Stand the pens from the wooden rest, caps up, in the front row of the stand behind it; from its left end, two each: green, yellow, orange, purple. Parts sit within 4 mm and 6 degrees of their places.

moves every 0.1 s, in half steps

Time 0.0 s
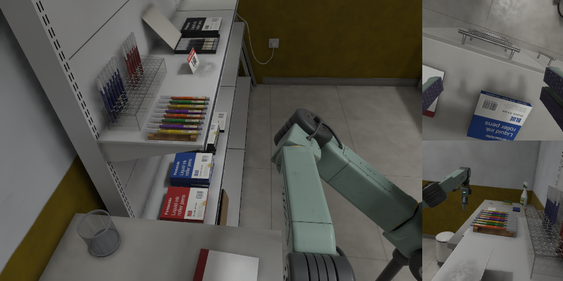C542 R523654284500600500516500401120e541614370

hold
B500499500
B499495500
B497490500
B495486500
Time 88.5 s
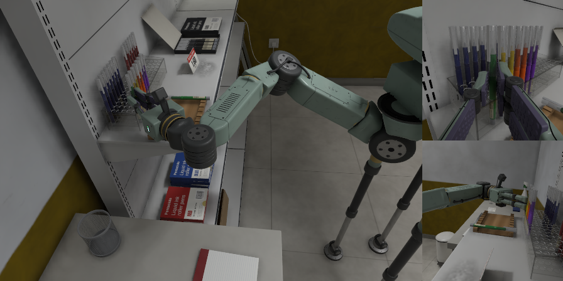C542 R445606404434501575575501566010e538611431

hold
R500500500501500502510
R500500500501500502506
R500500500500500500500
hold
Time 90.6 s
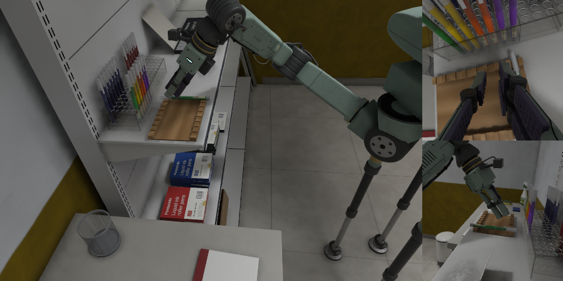C542 R466610419442581499529522593017e554620463

R516506536469474468500e511492507
R514506533469474468500e498494494
R511508532469474468500e490488485
R508506529469474468500e480484472
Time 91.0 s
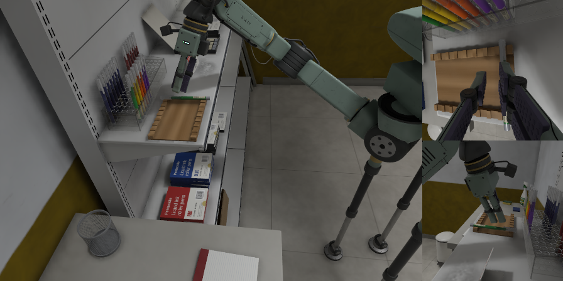C542 R469612427466589469518538591017e555618463

R507504525473476470500
R504510517476480473500e474476455
R503512513482486481500e486470467
R503508510491492492500e499480486
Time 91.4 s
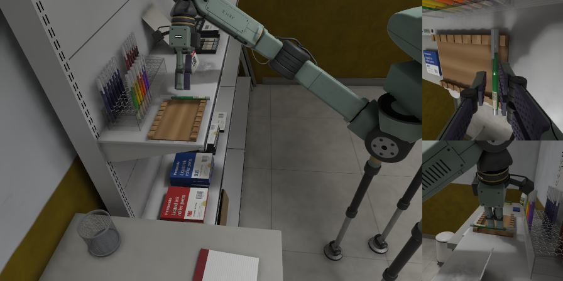C542 R470613431490585449513552584017e550613454

R503506507496496495500e502492496
Re502498499
hold
hold
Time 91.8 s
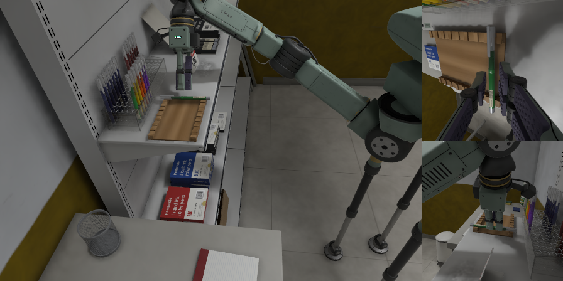C542 R471614432493585447512553584017e550612454

hold
R498510491501500502500
R497522484501498502500
R499524486
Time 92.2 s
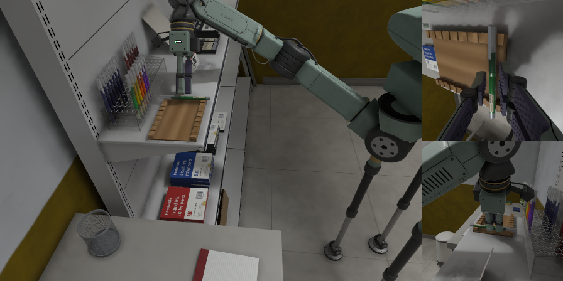C542 R471617430493585448511553584017e551614456

R498520488
R499512493
R497506497500500500491
hold
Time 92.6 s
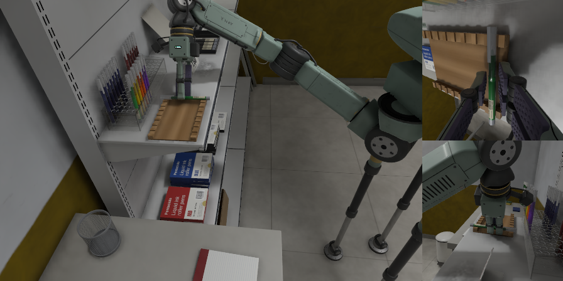C542 R470620428493585448511553584014e551616457

R500500500
hold
hold
R500500500500500500496
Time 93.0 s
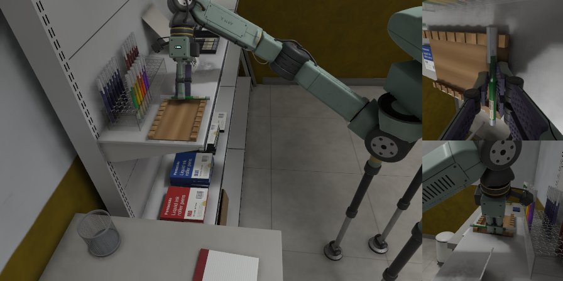C542 R470619428493585448511553584011e551616457

hold
R499496498
R499488496501500502500
R498478488506506508500
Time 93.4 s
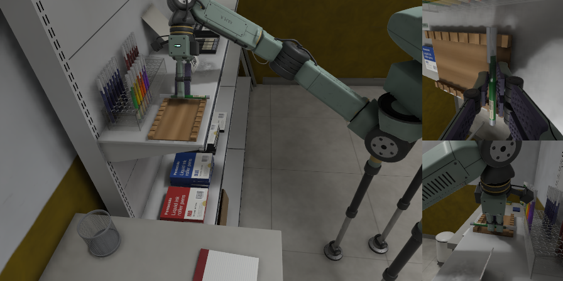C542 R470618428492585448511553584010e551615457

R496470483514512514500
R496460480520518522500
R494456477525522528500
R491458476530526530500
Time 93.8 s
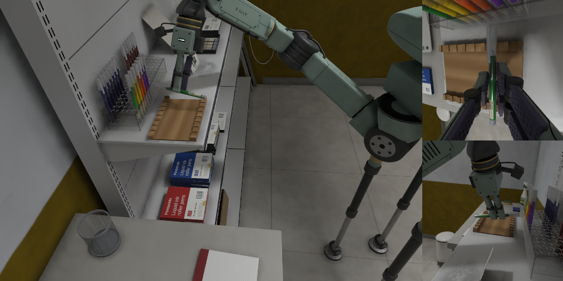C542 R469609423470589466516539591010e557609460

R490460475530526530500
R487462472528524531500e516474497
R483460470528524531500e497490490
R480462470528526531500e485496481
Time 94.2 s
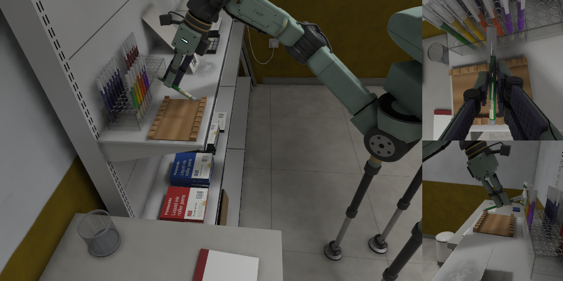C542 R466601417446584494526524593010e561603459

R479466471530526530500e480496475
R477468472530524530500e473498470
R475470472530524530500e467500465
R475474472530526530500e464504462
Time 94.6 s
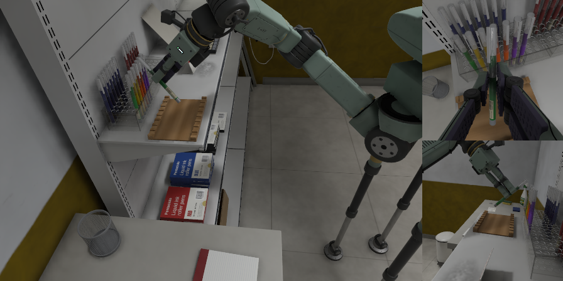C542 R460594411430567523540511591010e556603453

R473476473530526530500e462506456
R474480475530526530500e470502457
R475484476528524531500e470504457
R475486476528524531500e472500456
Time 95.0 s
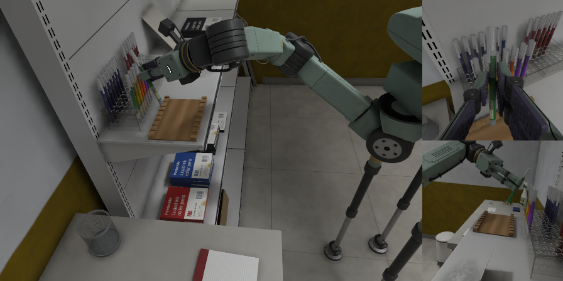C542 R455589405424542549555503583010e548604443

R475492479530526530500e477494452
R478494479531526532500
R481498479530524530500
R478502482527522527500
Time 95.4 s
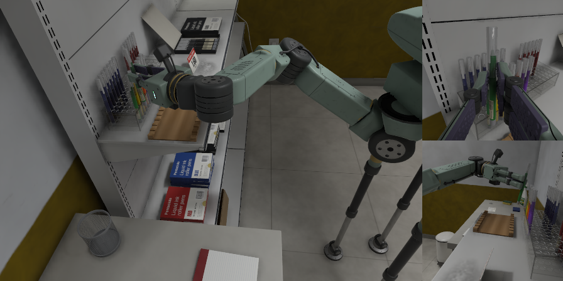C542 R450588401429512569570500572010e544602432

R475506485523520522500
R474508490514512514500
R477510498
R487510503
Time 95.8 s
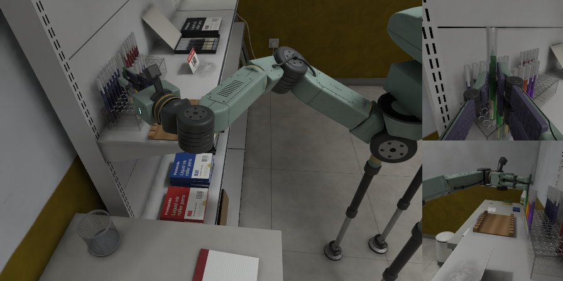C542 R445590399434500575575501566010e539604424

R494508502
hold
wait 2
R500502500
R500506500
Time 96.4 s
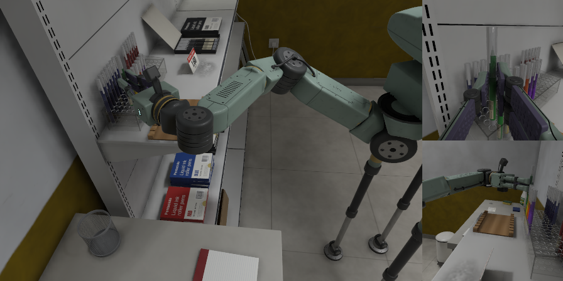C542 R444591399434500575575501566010e539605424

R500508500
R500510500
R500510500
R500512500
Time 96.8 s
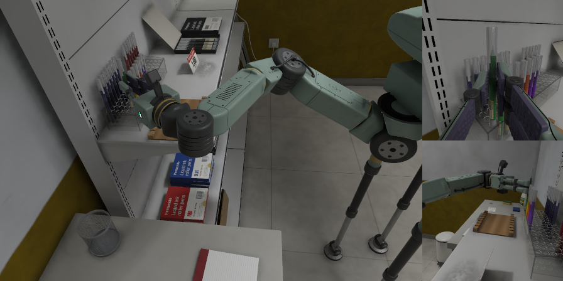C542 R444593399434500575575501566010e539606425

R500512500
R500512500
R500512500
R500512500
